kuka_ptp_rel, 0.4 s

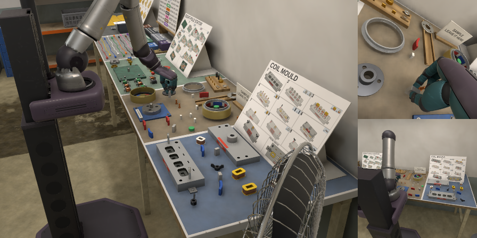R joints -12 41 22 119 81 -42 -41, 471 154 50, 0 0 -100, 92 -38 0, 0, tips 15 38 124, 16 57 125, 7 44 68, -9 40 60, -21 39 55. Torso joints 694. Base. Camera 46 -1335 706, 26 85 -46, 95 -32 -4

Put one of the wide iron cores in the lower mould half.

PTP_REL {A1 6.67, A2 -12.01, A3 0.03, A4 6.89, A5 3.34, A6 6.16, A7 -9.38}
SET_middle({middle_x 0.1, middle_y 0.1, middle_z -3.1})
SET_ring({ring_x 0.1, ring_y 0.9, ring_z -1.6})
SET_little({little_x -0.4, little_y 1.1, little_z -2.2})
